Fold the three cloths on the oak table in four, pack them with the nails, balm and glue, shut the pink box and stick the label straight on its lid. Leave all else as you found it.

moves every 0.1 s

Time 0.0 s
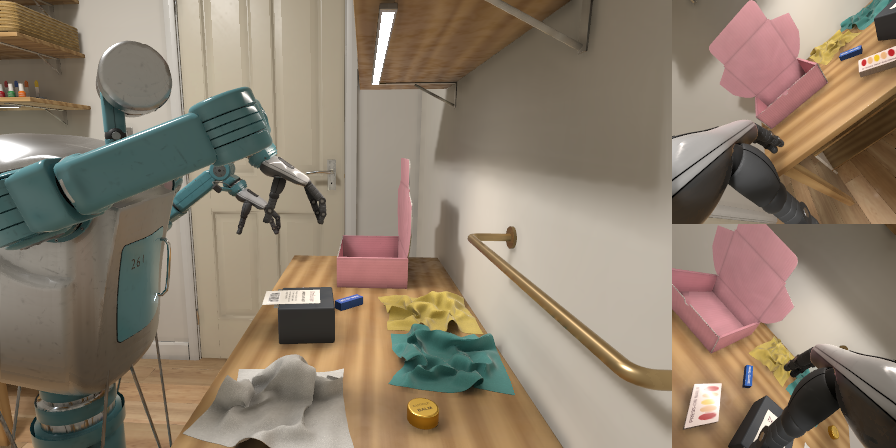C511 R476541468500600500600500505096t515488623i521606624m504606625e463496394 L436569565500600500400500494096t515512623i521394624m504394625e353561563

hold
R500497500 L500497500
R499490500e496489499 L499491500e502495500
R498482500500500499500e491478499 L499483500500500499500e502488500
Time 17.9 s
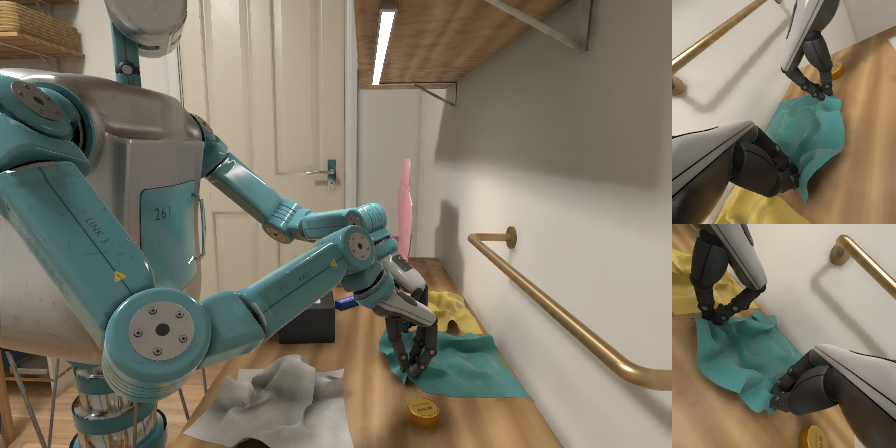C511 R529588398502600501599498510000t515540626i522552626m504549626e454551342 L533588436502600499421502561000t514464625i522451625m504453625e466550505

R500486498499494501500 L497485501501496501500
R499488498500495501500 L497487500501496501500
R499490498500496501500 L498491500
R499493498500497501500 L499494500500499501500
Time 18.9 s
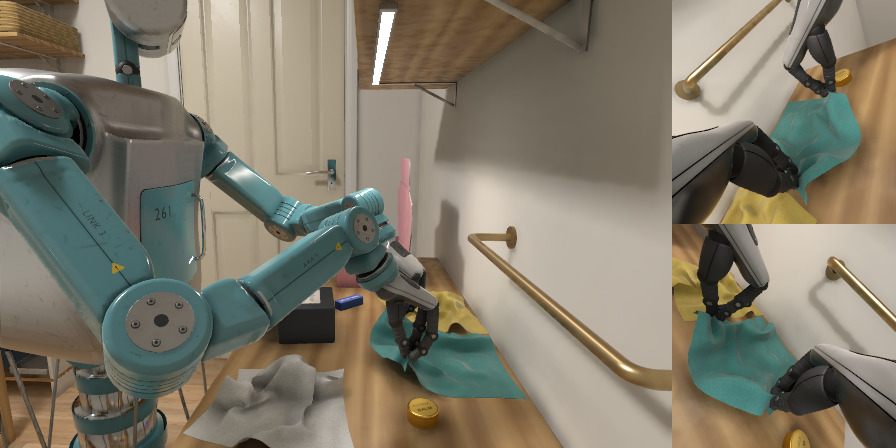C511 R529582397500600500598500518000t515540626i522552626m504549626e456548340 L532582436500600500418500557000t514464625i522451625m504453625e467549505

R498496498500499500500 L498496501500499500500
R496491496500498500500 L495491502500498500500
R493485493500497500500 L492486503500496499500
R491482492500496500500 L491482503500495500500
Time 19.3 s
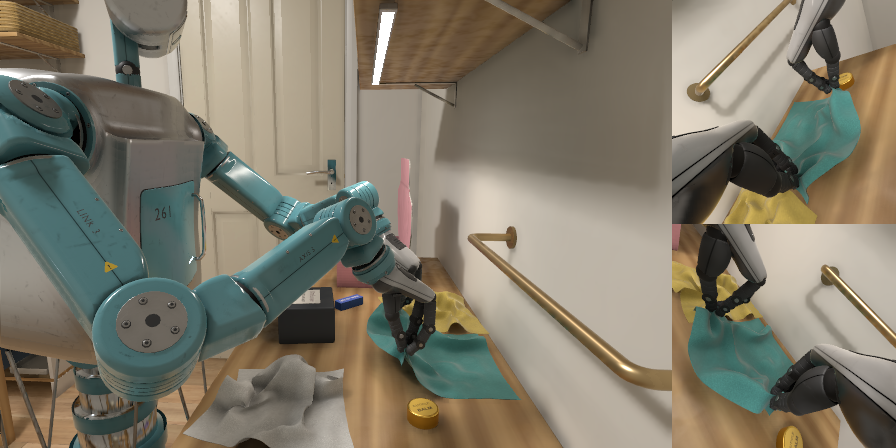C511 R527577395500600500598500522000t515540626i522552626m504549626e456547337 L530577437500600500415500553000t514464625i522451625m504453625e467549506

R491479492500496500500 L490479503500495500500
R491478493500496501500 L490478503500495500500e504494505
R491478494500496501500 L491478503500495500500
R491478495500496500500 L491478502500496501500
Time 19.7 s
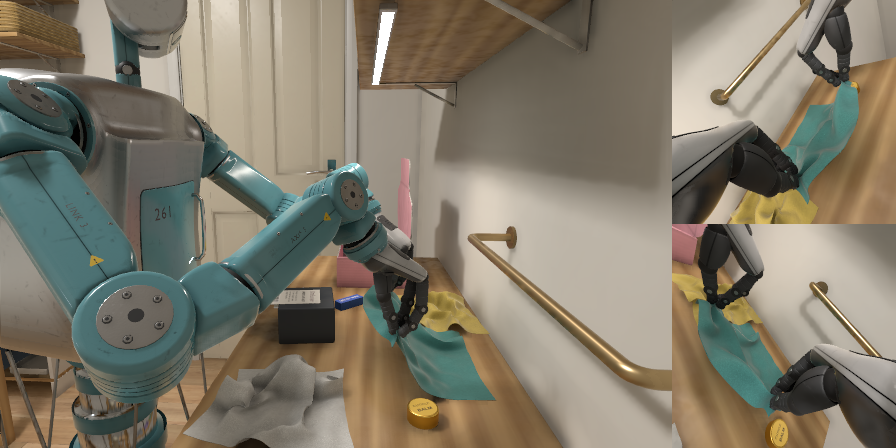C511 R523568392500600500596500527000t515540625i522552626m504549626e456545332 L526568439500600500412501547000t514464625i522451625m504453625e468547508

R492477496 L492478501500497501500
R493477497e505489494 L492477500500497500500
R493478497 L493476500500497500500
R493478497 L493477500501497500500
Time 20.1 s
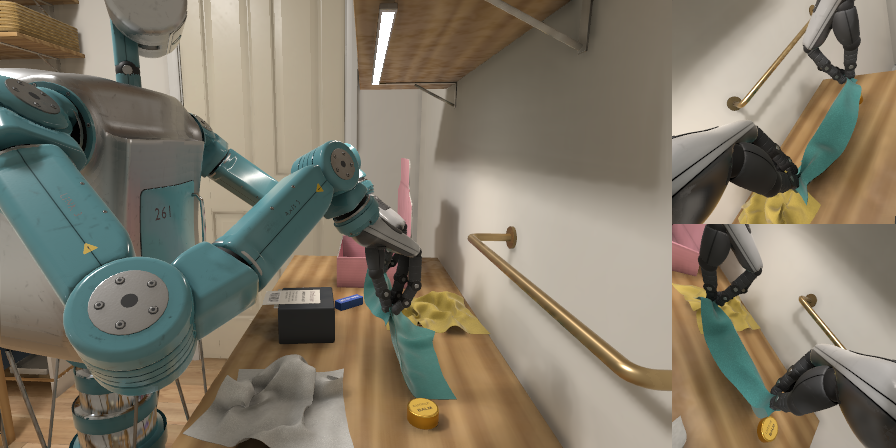C511 R519558390500600500596500529000t515540625i522552626m504549626e457540329 L522558439500600500410500543000t514464625i522451625m504453625e470544507

R493479499 L494480500501497500500
R495481499 L495482500
R496486500 L496486500500499501500
R498491500 L497490500500499501500
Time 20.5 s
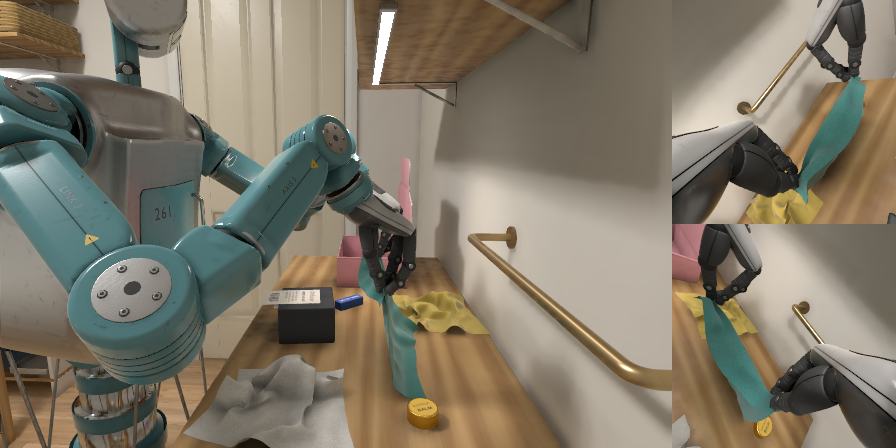C511 R517551390500600500596500529000t515540625i522552626m504549626e459538329 L520551439500600500409500541000t514464625i522451625m504453625e473542506

R499495500 L499495500
hold
hold
hold
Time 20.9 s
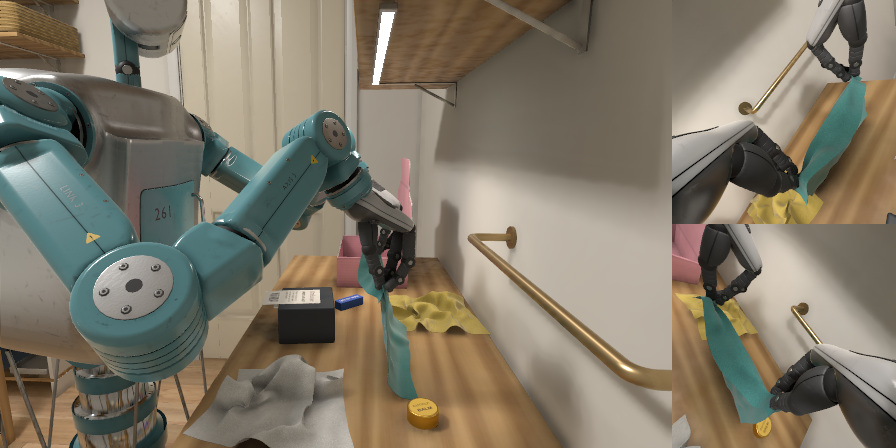C511 R517550390500600500596500529000t515540625i522552626m504549626e459537329 L520551439500600500408500540000t514464625i522451625m504453625e473541505

hold
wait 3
R499497500 L499496500
R498492500500501500500 L498492500500499500500
R497487499 L497487501
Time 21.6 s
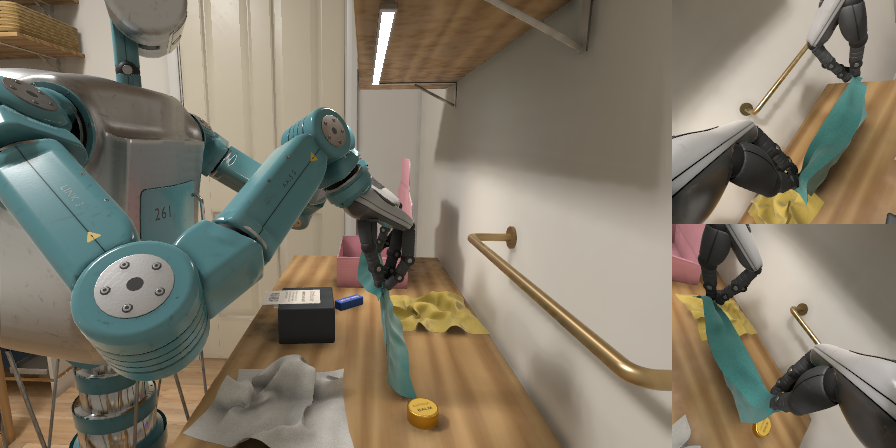C511 R517549390500600500596500528000t515540625i522552626m504549626e460537329 L520549439500600500408500540000t514464625i522451625m504453625e474540505

R496484498500501500500 L496484501500499500500
R496482498500501500500 L496482500500498500500
R496482498500501500500 L496482500e509487500
R497483498500501501500 L497484500500499500500e509485504
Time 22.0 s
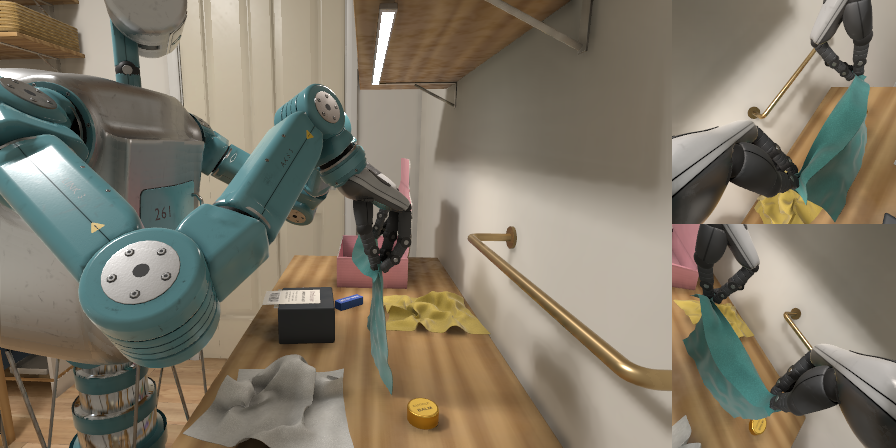C511 R515542389501600500596499527000t515540625i522552626m504549626e462534329 L518542439500600500408500538000t514464625i522451625m504453625e477537504

R497486499500501501500 L497486501500499500500e507486504
R498489499500501500500e504491498 L498489501e505488503
R498493499e503491496 L499493500e504490504
Re502494497 L499496500
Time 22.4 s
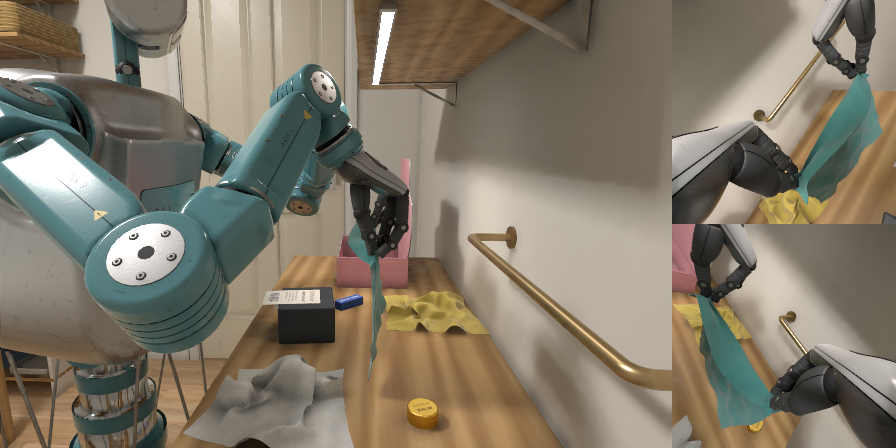C511 R514537389500600500597500525000t515540625i522552626m504549626e464530329 L517537439500600500407500537000t514464625i522451625m504453625e479531506

R500499500
hold
L500500500
hold
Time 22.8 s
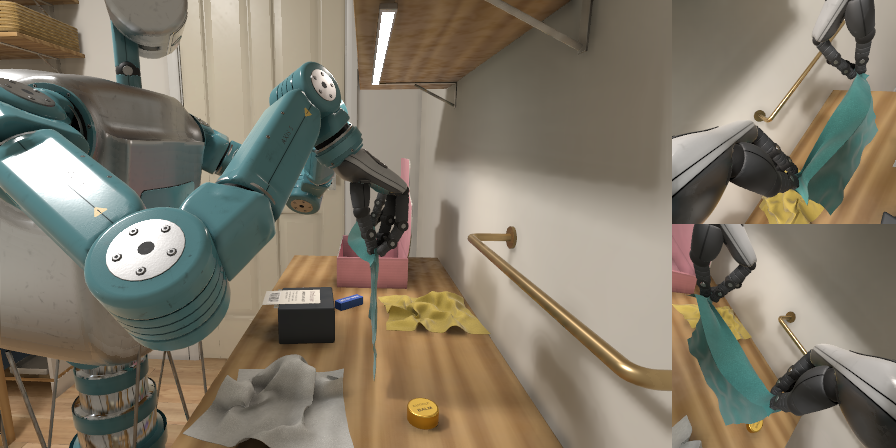C511 R514537389500600500597500526000t515540625i522552626m504549626e464530328 L517537439500600500407500537000t514464625i522451625m504453625e480531506

hold
hold
hold
hold
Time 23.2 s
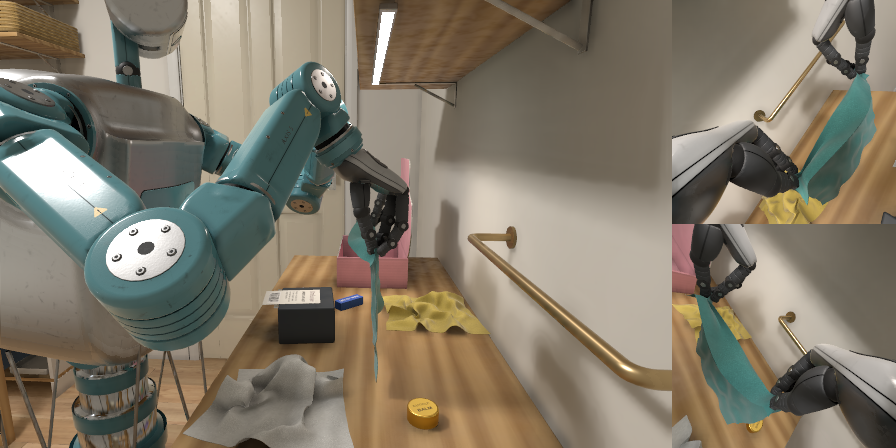C511 R514537389500600500597500526000t515540625i522552626m504549626e464530328 L517537439500600500407500537000t514464625i522451625m504453625e480531506

hold
hold
hold
hold
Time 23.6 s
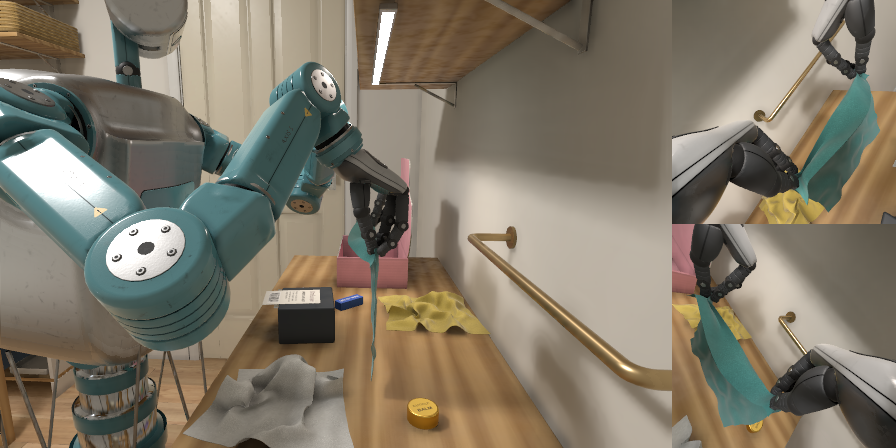C511 R514537389500600500597500526000t515540625i522552626m504549626e464530329 L517537439500600500407500537000t514464625i522451625m504453625e480531506

hold
hold
hold
hold
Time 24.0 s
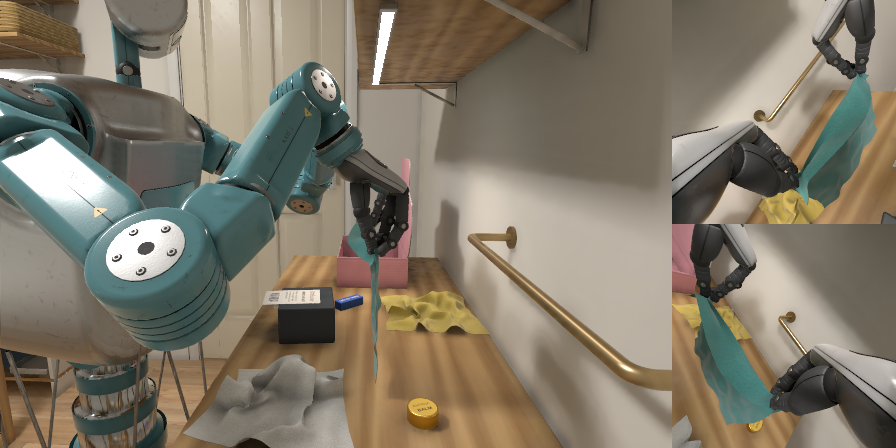C511 R514537389500600500597500526000t515540625i522552626m504549626e464530329 L517537439500600500407500537000t514464625i522451625m504453625e480531506

hold
hold
hold
hold
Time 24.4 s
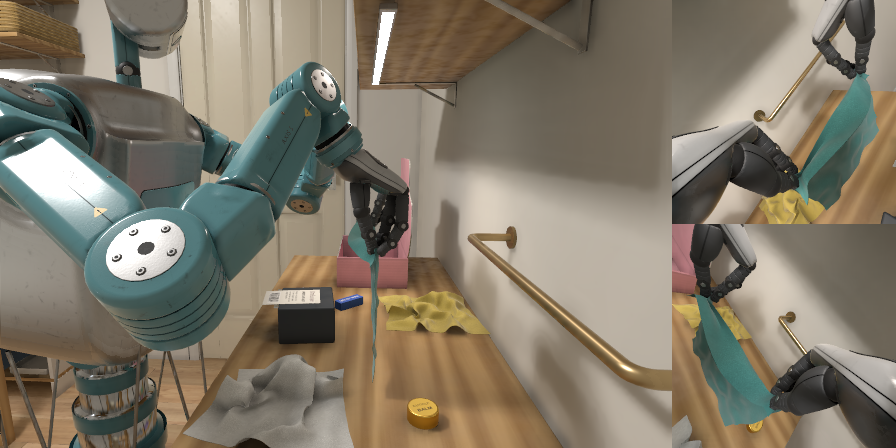C511 R514537389500600500597500526000t515540625i522552626m504549626e464530329 L517537439500600500407500537000t514464625i522451625m504453625e480531506

hold
hold
R497501500 L497503499e499499503
R493503499 L494506499e498499506
R490505498 L490511498e497499508
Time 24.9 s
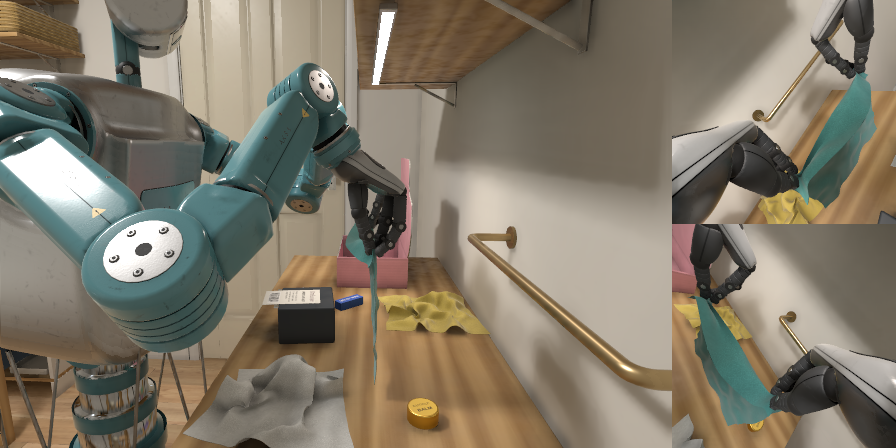C511 R513537389500600500597500526000t515540625i522552626m504549626e463530328 L516538439500600500407500537000t514464625i522451625m504453625e479531507

R490507497 L490515497e496504507
R495509497 L495517497e495507504
R502511498 L502517498
R510511498 L510514499
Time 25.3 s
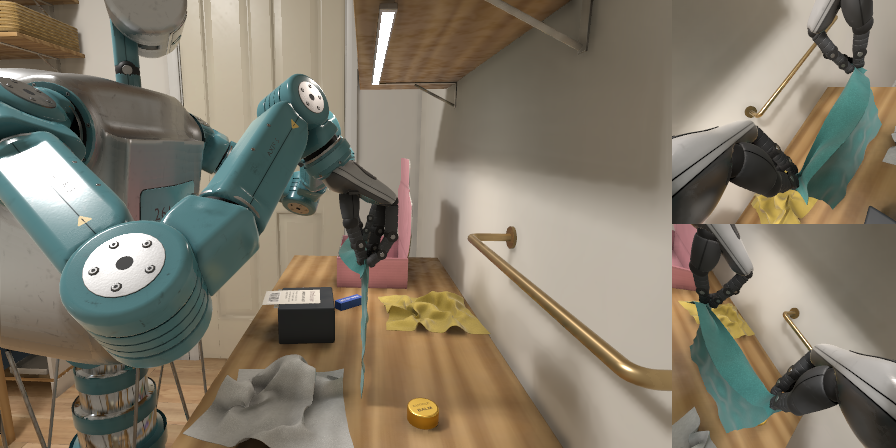C511 R510540388500600500597500526000t515540625i522552626m504549626e461532326 L514544438500600500407500537000t514464625i522451625m504453625e477533509

R516510498 L516510499
R518511499 L518510499
R517513499 L517512499
R515514499 L515514499
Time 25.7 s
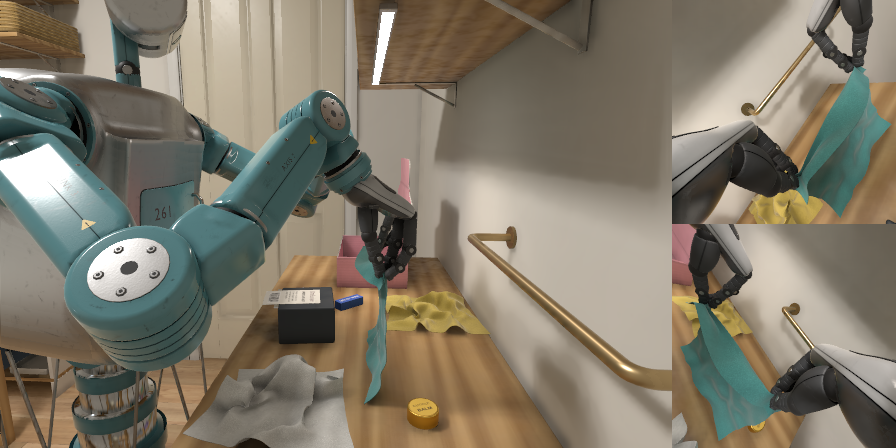C511 R518546387500600500597500526000t515540625i522552626m504549626e460533327 L521549437500600500407500537000t514464625i522451625m504453625e477534508

R515514499 L515515499
R515514499 L515515499
R515514499 L515515499
R515515499 L515514499
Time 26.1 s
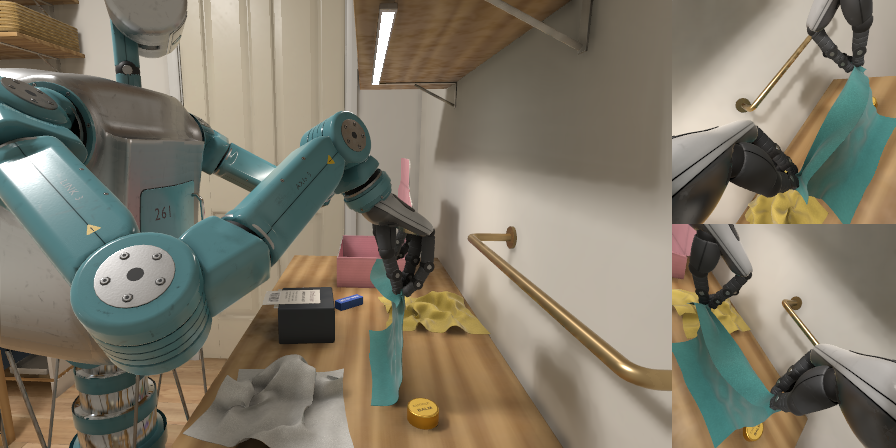C511 R524552387500600500597500526000t515540625i522552626m504549626e460535328 L527556437500600500407500537000t514464625i522451625m504453625e476536508

R515515499 L515514499e498507494
R515515499 L515515499
R515515499 L515515499
R515514499 L515514499
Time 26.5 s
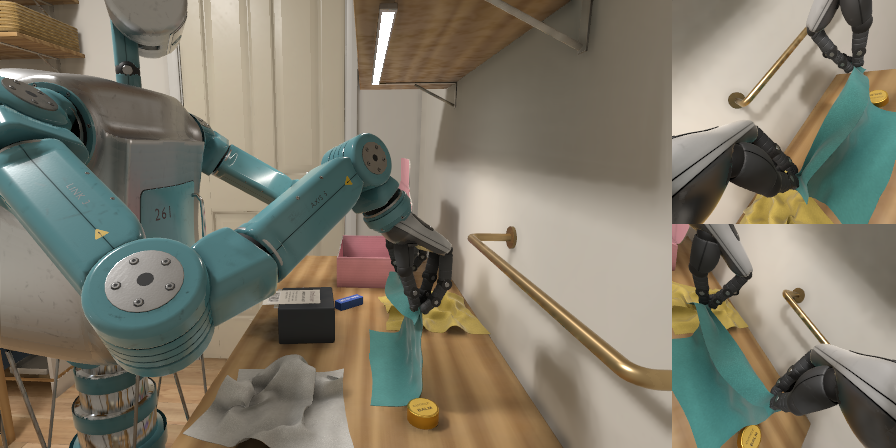C511 R530557386500600500597500526000t515540625i522552626m504549626e461537331 L533561437500600500407499537000t514464625i522451625m504453625e476538505

R515514499 L515515499
R515515499 L515515499
R515515499 L514515500
R515515499 L514514499
